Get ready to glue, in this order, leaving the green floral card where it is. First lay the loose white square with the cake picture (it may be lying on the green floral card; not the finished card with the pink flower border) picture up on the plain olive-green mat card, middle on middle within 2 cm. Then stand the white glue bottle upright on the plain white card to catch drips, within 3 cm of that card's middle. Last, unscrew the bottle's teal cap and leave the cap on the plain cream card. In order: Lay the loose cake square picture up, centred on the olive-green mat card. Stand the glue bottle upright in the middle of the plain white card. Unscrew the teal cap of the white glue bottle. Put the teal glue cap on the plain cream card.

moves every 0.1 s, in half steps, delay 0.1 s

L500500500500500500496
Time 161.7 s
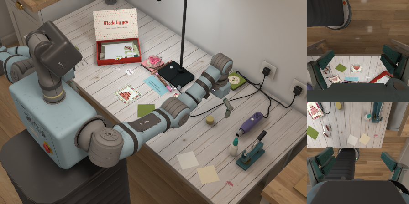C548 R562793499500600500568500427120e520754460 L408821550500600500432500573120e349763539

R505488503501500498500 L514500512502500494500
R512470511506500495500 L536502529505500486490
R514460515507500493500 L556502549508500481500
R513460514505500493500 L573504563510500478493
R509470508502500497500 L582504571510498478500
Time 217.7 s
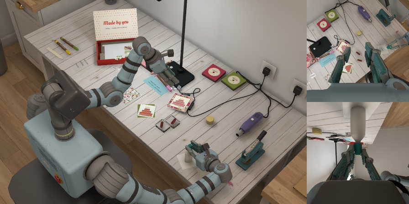C548 R544853496455539580413500451019e518835418 L523803550555583507510502401040e459799523

R500460500
R500470500
R499486502
hold
hold
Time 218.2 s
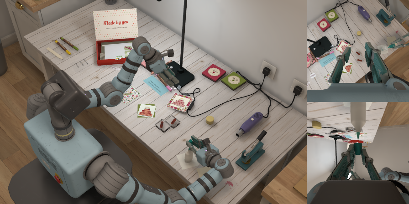C548 R544847496455539580413500451019e519834418 L523802550555583507510502401040e459799523

R498500499
hold
hold
R522502481495504497500
R543508462493510493500
R553528451496520495500
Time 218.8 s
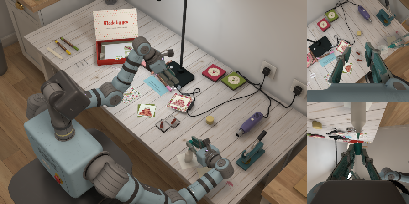C548 R547847493457542580412501453019e521832415 L523802550555583507510501401040e458799524

R552550449498528499500
R548564451502532501500
R541568458505534503500
R538568463505536503500
R534566468502532501500
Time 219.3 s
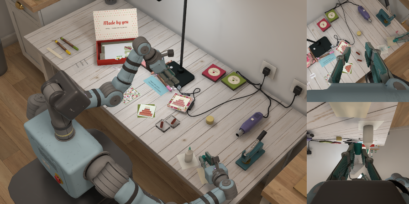C548 R560862481479540589403500477019e517835402 L523802550555583507510502401040e458799524

R522560479501522498500
R510554490500512500500
R503542495498506499500
R501528498498502499510
R499514502498500499508
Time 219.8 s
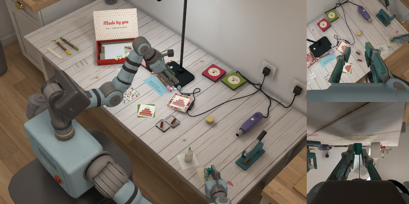C548 R564876477492539592400500491019e515838402 L523802550555583507510502401040e459799523

hold
hold
R501498498499500502517
hold
R500500500
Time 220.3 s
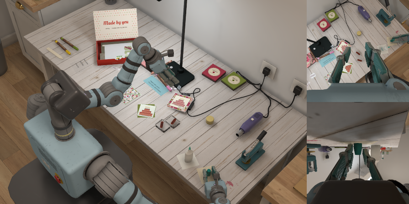C548 R564877477492539592400500491036e515837403 L523802550555583507510502401040e458799523

hold
hold
hold
R503488475
R504472452501500498500
R503450446503492495500
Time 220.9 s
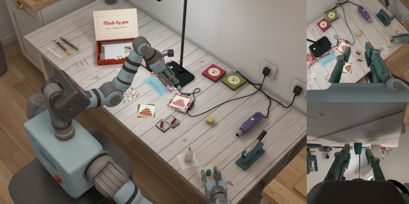C548 R564875473492540591400500491044e515836398 L523803551555583507510501401040e458799524

R502426451506484492500
R501406457507478490500
R501400464507476490500
R500410471507478490500
R499432477506484492500
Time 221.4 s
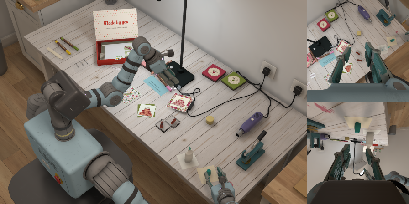C548 R565851461480537591404510474044e521826387 L523802550555583507510501401040e458799524

R499464487503492495500
R499486497
hold
hold
hold
